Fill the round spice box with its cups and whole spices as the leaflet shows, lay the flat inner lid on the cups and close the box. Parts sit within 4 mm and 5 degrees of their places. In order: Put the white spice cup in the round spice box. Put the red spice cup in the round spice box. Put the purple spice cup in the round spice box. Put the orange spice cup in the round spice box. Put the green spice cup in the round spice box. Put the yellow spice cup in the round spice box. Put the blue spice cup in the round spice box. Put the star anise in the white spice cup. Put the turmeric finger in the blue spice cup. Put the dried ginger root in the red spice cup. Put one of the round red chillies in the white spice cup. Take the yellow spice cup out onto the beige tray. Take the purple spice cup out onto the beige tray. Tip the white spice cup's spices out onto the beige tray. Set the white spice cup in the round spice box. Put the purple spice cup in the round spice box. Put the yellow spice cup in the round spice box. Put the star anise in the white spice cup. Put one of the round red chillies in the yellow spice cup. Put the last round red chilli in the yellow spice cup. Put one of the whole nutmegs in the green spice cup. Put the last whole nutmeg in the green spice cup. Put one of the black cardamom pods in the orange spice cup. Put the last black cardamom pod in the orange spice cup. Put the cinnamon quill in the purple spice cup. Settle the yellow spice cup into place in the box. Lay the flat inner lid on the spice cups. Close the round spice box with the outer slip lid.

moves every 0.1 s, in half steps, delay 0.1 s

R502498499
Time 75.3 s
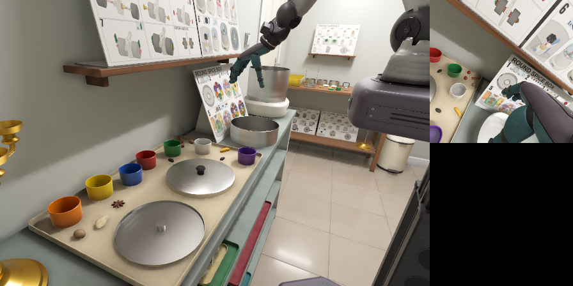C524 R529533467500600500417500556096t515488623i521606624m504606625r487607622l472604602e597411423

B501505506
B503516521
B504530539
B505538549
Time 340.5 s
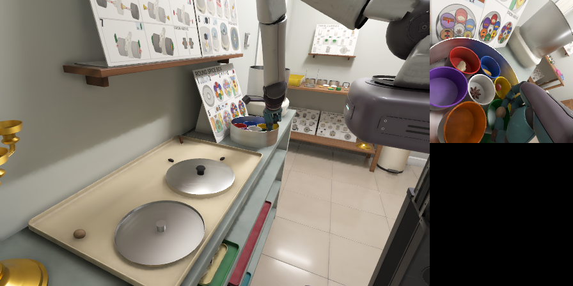C524 R562587491518598499509500600010t518529607i518563607m507544564r490542557l478541552e533459425

hold
hold
hold
R501498497
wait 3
Ri500497499
Rt500501500i500499500
Rt500499500i500501500
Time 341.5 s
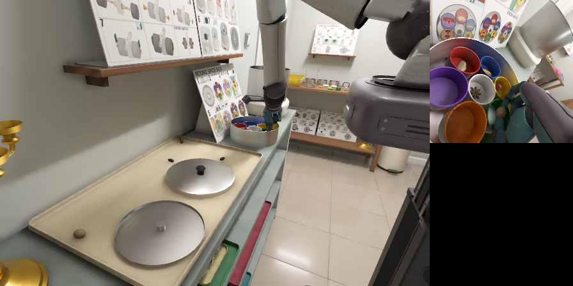C524 R561587491518598499509500600010t518529607i518563607m507544564r490543557l478541552e533459425

Rt500496501i500503500
Rt499495500i500504500
Ri500503500
Rt499499499i499503500m500499504r500498503l500499502
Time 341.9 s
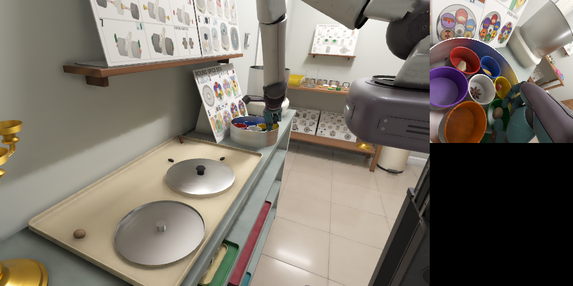C524 R561587491518598499509500600015t518525607i518566607m507544564r490543557l478541552e533459425

Rm500500506r500497504l500500503
R502496499m500500506l500498505
R500476496m500500505r500499503
R492452488498496501500m500500504
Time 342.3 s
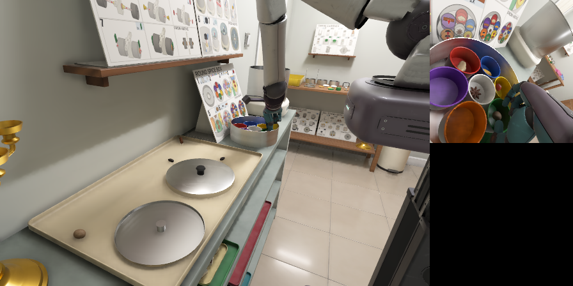C524 R561587491518598499509500600017t517524607i517569607m507544570r490540561l478541555e533459425

R467442462499488503500r500500502l501500502
R442446432500480504500r500500502
R420462407501474506500r500500502
R408476393499470507500r500500502l500500501
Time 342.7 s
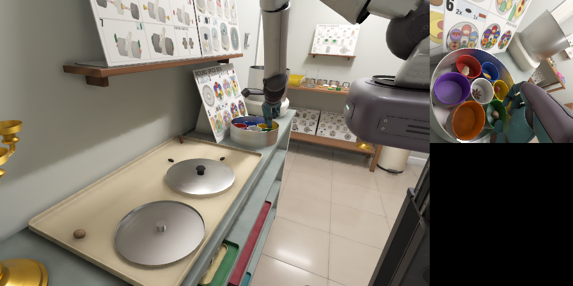C524 R557579486516599499504500600017t517525606i517569607m507544574r490540563l479539558e534451420

R403488391499468507500
R402494389499466507500
R402498389499466507500r500501501
R404500388497466508500
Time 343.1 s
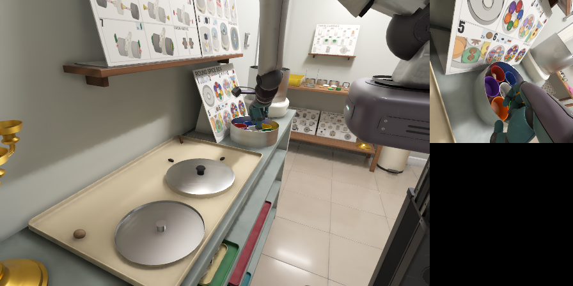C524 R541577469513599502486500599017t517525606i517569607m507544574r490539565l479539559e531444408

R404502388497466508500
R404502388497466508500
R404506388497466508500
R404506388495466509500
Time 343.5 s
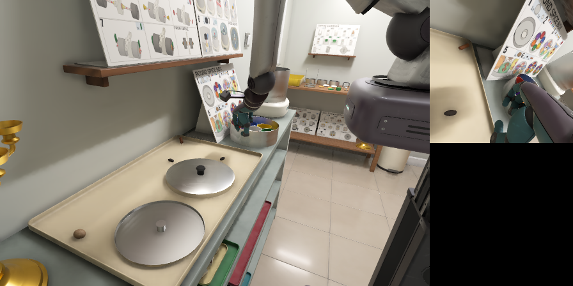C524 R525577451508600503467500594017t517525606i517569607m507544574r490540566l479539559e528442396

R404508388495466509500
R405506390495466509500
R405508390495466509500
R407508389494464507500
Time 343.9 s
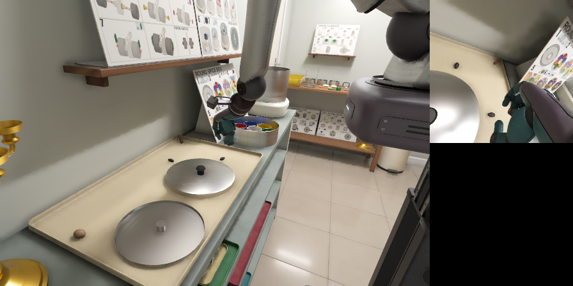C524 R508578433503600502450500586017t517525606i517569607m507544574r490540566l479539559e526442386

R407510389494464507500
R405510390494464507500
R405510390494464507500
R405508390494464505500
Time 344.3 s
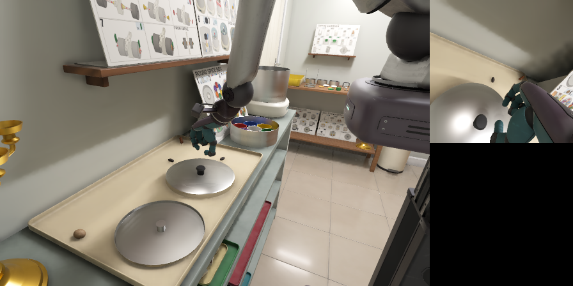C524 R492580415499600500433500575017t517525606i517569607m507544574r490540566l479539559e524443377

R405506390494464505500
R405506390492464506500
R405506390492464506500
R403506391492464506500
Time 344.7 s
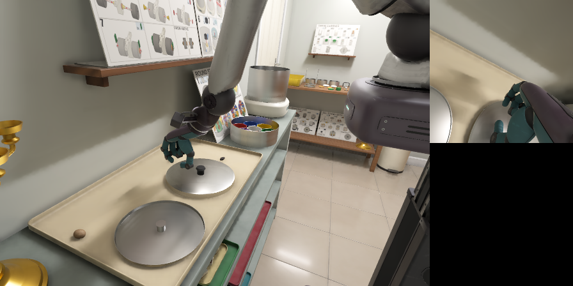C524 R476581396497600496420500559017t517525606i517569607m507544574r490540566l479539559e523446371

R403504391494464505500
R403504391493464503500
R403504391491464504500
R404504392491464504500
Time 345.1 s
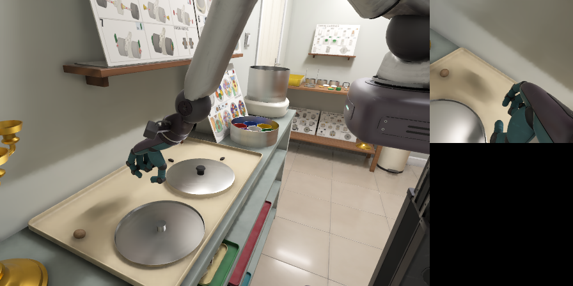C524 R459583378496600491409500542017t517525606i517569607m507544574r490540566l479539559e521450367

R402502393491464504500
R406502396493466503500
R418502408493470503500
R434502425495476503500
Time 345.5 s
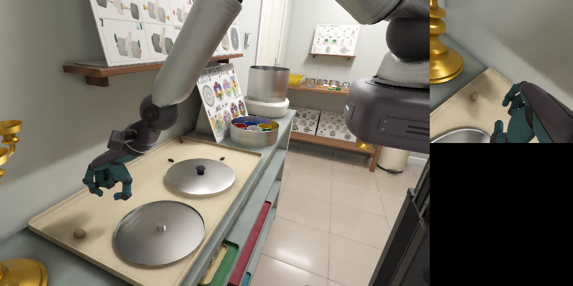C524 R443584361497599486403500523017t517525606i517569607m507544574r490540566l479539559e518457366

R459500455495484503500
R481498478
hold
hold
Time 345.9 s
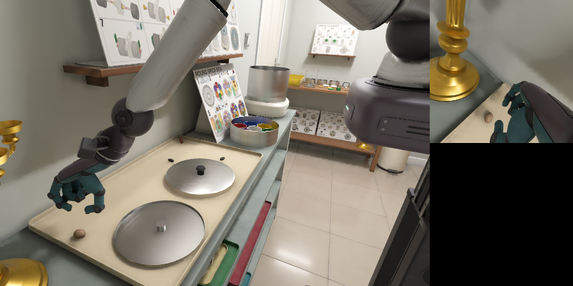C524 R434584351498599483401500512017t517525606i517569607m507544574r490540566l479539559e515463366

hold
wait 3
R503496503
hold
R502496504
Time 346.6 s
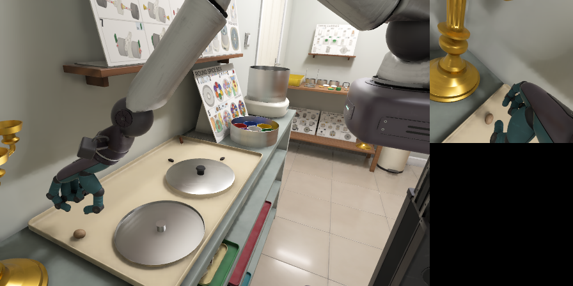C524 R434584351498598483401500511017t517525606i517569607m507544574r490540566l479539559e515463367

hold
hold
hold
R503516497t500497500i500503500
R502536490
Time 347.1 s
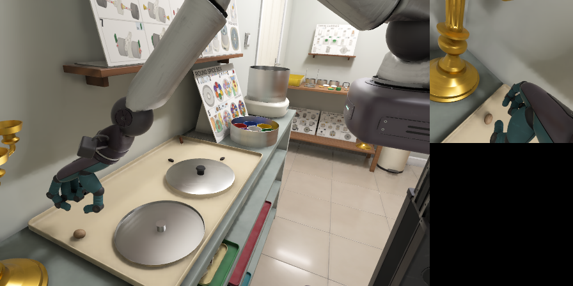C524 R433584351498598483401500511017t517525606i517569607m507544574r490540566l479539559e515463367

R503554488
R503558488
R503552492
R502542495
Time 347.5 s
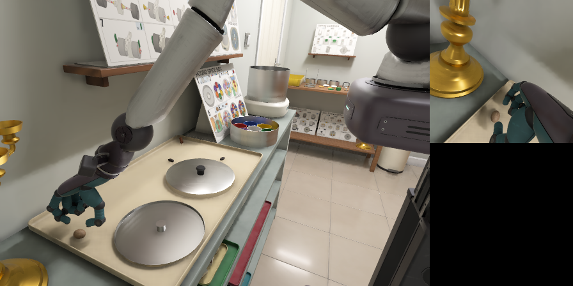C524 R433592349498598483401500511021t517522606i517572607m507544574r490540566l479539559e514469366

R504532498
R503524501
R503516501
hold
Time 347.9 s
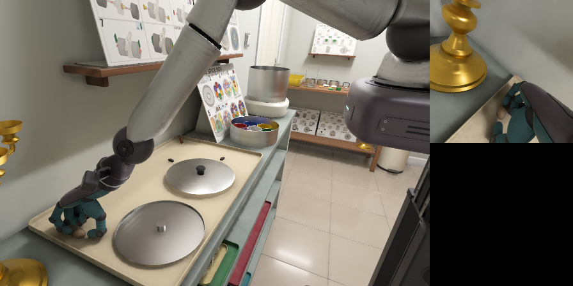C524 R433598348498598483401500511021t517522606i517572607m507544574r490540566l479539559e513475366

hold
hold
Rt500505500i500495500
hold
hold
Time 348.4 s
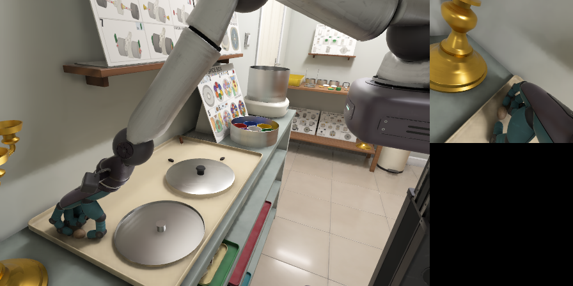C524 R433598348498598483401500511019t517523606i517570607m507544574r490540566l479539559e512476366

Ri500495500
hold
Rt500497500i501495500
Ri501495500
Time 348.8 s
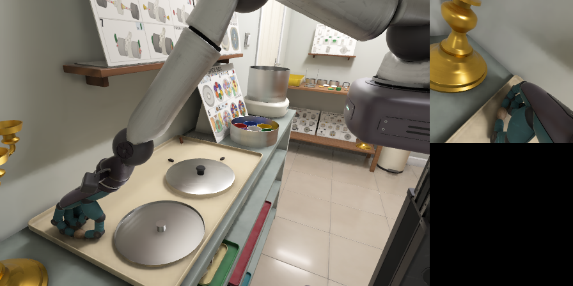C524 R433598348498598483401500511013t517526606i518564608m507544574r490540566l479539559e512476366

Rt500501500i500499500
Rt500505500i500499499m500500498r500500498l500500498
Rm500500497r500500497
R505496502t500505499i500497499l501500497
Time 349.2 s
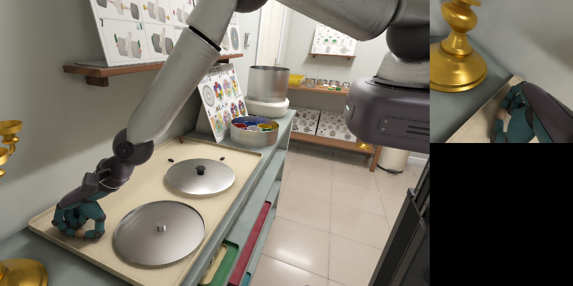C524 R433598348498598483401500511011t517527606i518563607m507544573r490540565l478539558e512476366

R506486504500498500500i501496499m500500497r500500497
R512478512500496500500m500500497r500500497l501501498
R523472525500494500500t500501500m500500497l500500498
R541474545500490500500t500499500i500496499m500500497r499501498l500501498
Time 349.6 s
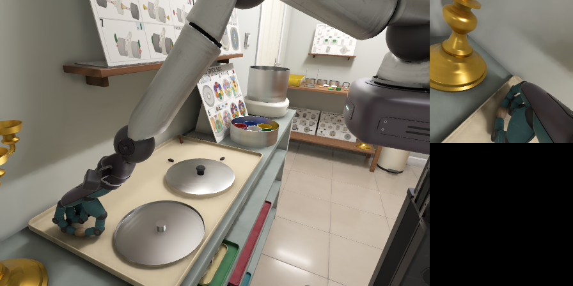C524 R434597349498598483401500510010t517529606i518564608m507544569r491540561l479540556e513474367

R559476565500484500500m500500499
R576478584500480500500t500500499
R589478597500476500500t500502499
R594480604498474501500
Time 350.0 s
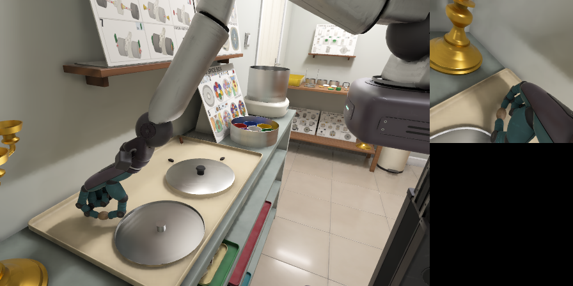C524 R444593360500599483400500502011t517527606i518563608m507544567r490541560l479541554e514468383

R598480607498472501500i501497498
R599482608498472501500t500502499i501496498m500500499r500501499
R601482609499472498500t500503499l500500499
R601484609499472498500m500500498r500501498
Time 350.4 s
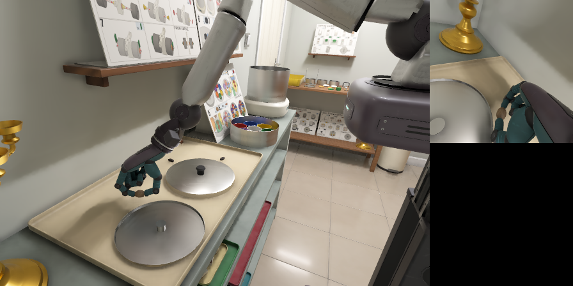C524 R460590377502599483401500487010t518528607i518563608m507544567r490541559l479541554e523464412

R600484610499472498500l500500499
R600484610498472501500t500502498
R600482610498472501500
R600482610498472501500
